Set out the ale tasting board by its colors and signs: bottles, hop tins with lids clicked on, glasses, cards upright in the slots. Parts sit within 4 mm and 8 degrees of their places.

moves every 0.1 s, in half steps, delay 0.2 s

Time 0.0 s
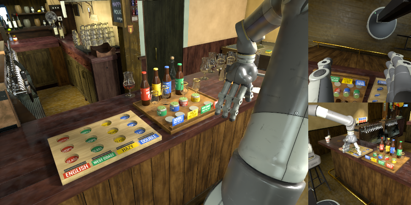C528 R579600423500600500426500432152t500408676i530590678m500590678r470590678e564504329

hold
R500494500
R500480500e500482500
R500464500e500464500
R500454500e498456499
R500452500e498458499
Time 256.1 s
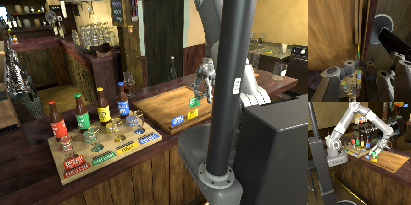C528 R554624493472592471556491418000t500487675i530595676m500507677r470599674e546503439

R414498441
R413498442
R413496442497498501500
R414496441
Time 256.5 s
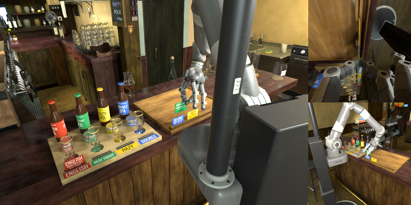C528 R534624480471591471556492418000t500487675i530595677m500507677r470594676e542497427

R414498441
R414498441499500502500
R415498441
R414496443499500502500
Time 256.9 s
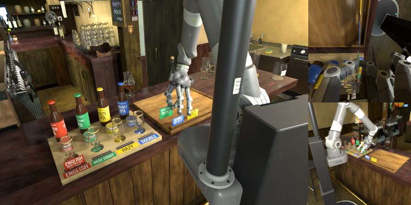C528 R515623466471591470557491418000t500487675i530595677m500507677r470594676e538493417

R413496442
R414498441499500502500
R414498441
R414496443499500502500
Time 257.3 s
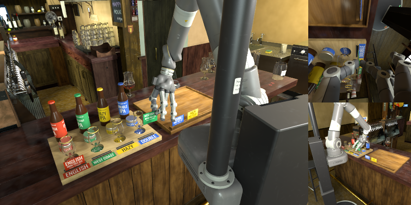C528 R495623453471591469557491418000t500487675i530595677m500507677r470594676e537490408

R415496441
R414498441498500504500
R414498441
R413498442
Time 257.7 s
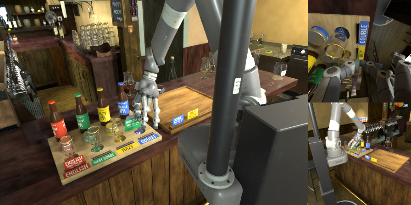C528 R476622440470590469557491418000t500487675i530595677m500507677r470594676e534490402

R414498443
R417504442
R421518444498500504500
R439542460
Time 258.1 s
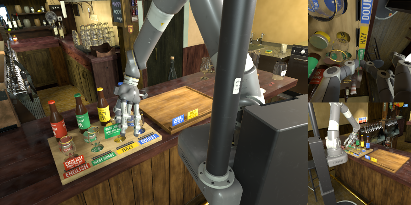C528 R456622427470590468557491418000t500487675i530595677m500507677r470594676e528491398

R464564477
R486562493
R500546500
R504524502
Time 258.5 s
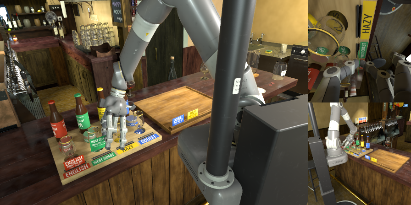C528 R444632419469589468557490419000t500487675i530595677m500507677r470594676e518496398

hold
hold
hold
hold
R504502500498498499500
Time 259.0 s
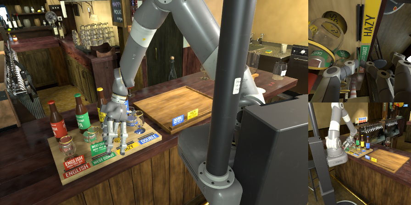C528 R444637419468589468557491419000t500487675i530595677m500507677r470594676e514499400

R504506500498496499500
R502512501
R502514501
R504512502
R504510502
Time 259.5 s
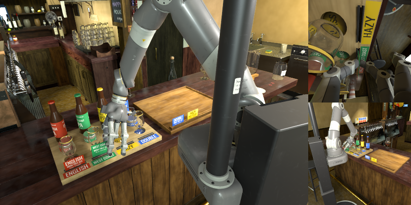C528 R445638419469589466559490420000t500487675i530595677m500507677r470594676e513499401

R502512501502500496500
R498512499503500495500
R495508497505500494500
R495506497505500494500
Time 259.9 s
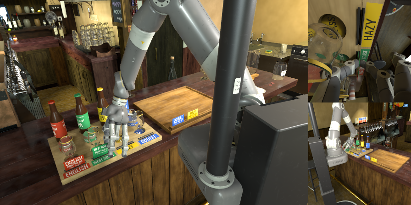C528 R446641419470590467559490420000t500487675i530595677m500507677r470594676e511501402

hold
hold
R502500501
hold
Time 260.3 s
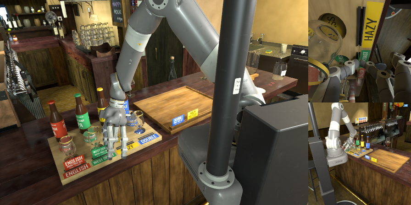C528 R445643419474592469558490419000t500487675i530595677m500507677r470594676e509502400

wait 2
Rt500505498m500492497
Rt500501500m500499500
Rt500498500m500501500
Rt500497500m500503500
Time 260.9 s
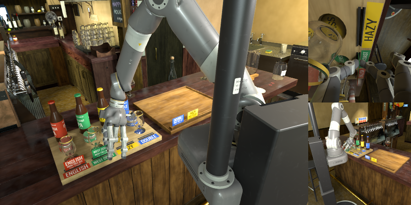C528 R445643419474592469558490419000t500487675i530595677m500507677r470594676e509502400

Rt500496499m500503499
Rt500494500i500509496m500508500r500509496
Ri500517491r500517491
Rt500498501i500517490r500517491
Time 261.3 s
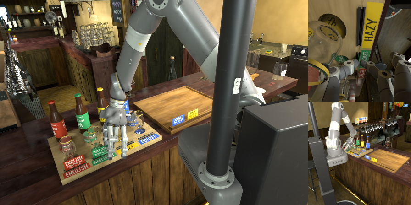C528 R445643419474592469558490419002t500485675i530595677m500510678r470594676e509502400

Ri500514491r500516489
Ri500511492r500514489
R500490500i500511491r500512491
R500470500i500507494
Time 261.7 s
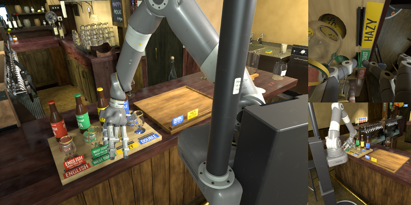C528 R445643419474592469558490419013t500481676i530612667m500517678r470612667e509502400

R512448499t500498500i500505496m500501500r500504497
R528430498i500505496r500501499
R555438498i500504496
R585468500m500501500
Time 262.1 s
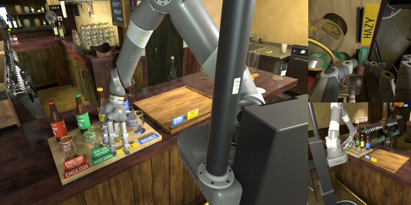C528 R445636419473592470558490419013t500481676i530621661m500517678r470624658e514498398

R601492509i500502498
R602500520i500503497
R598502536
R592504549i500505496
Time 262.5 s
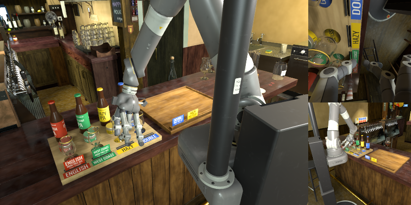C528 R462628419473591470558491419016t500479676i530621660m500518678r470624657e528490395

R586504561
R582504568i500504497
R580504572501502498500i500501499
R578502571
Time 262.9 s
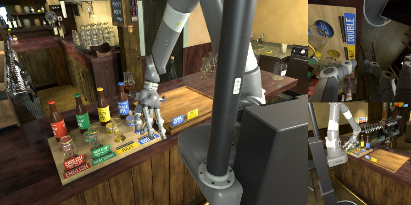C528 R483628430473591470558491419016t500479676i530624658m500518678r470624657e536488399

R579502569
R578502571
R577504573
R578504571
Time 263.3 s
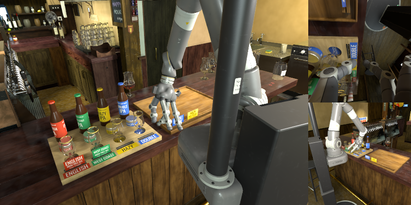C528 R501629445473591470558491419016t500479676i530623658m500518678r470624657e538489406

R578502571
R577502570
R577502570
R578502571
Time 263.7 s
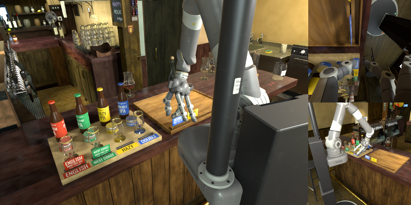C528 R518629461473591470558490419016t500479676i530623659m500518678r470624657e538493416

R579502569503502499500
R577502568
R576502567
R572502566
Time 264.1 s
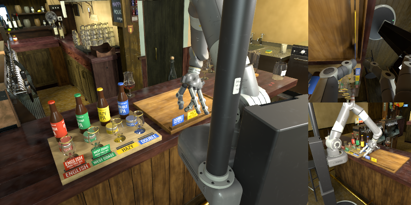C528 R536630477473592471557491419016t500479676i530623659m500518678r470624657e540498428

R558506554
R537514534
R517514515
R504506504
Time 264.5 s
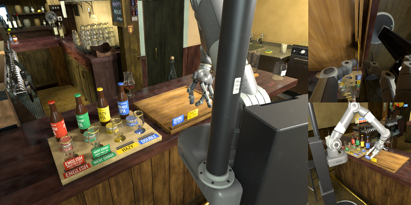C528 R551630491473592471557491418016t500479676i530623659m500518678r470624657e544504439

hold
hold
hold
hold
